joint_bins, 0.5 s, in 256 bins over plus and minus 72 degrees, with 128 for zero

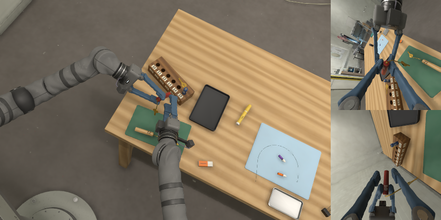R joints 68 38 -78 93 -149 28 132, 728 -43 202, 72 60 -35, -41 -5 -91, 36. L joints 48 14 -26 80 -129 77 -128, 702 -4 221, 38 -83 -42, -51 19 -84, 16. Camera 270 -279 1286, 36 19 -91, 72 -68 14

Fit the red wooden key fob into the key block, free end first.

130 149 127 147 136 126 127 73 128 124 138 121 118 120 158 0
